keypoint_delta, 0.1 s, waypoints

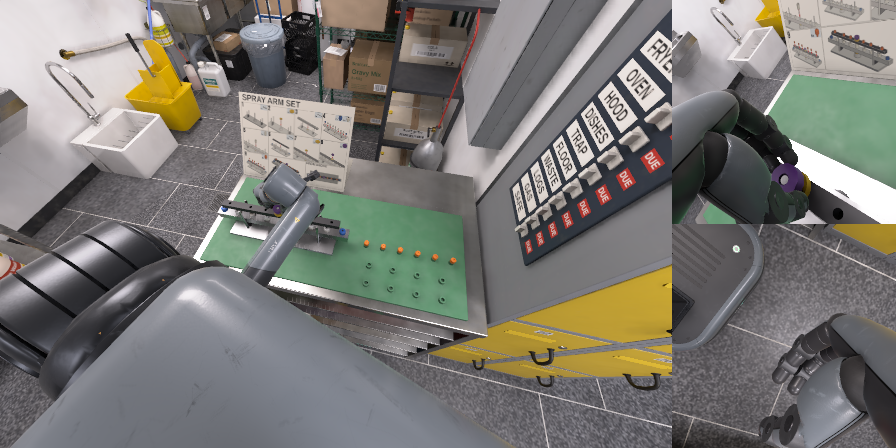R 272 917 -272, -40 62 -67, 31 78 54, 32, tips 17 23 124, 26 71 125, 6 71 124, -15 71 121. L -173 587 439, 1 100 1, 72 0 -70, 25, tips 17 -24 123, 25 -63 125, 6 -68 125, -13 -40 66. Base. Head 31 57. Camera 1618, 0 84 54, 100 0 0

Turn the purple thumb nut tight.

R498499500504505501501498497t500500500i500500499m500499500r500500500 L500499499478501509526501494t502477494i499509497m500511496r500500497 B500500500 E497499
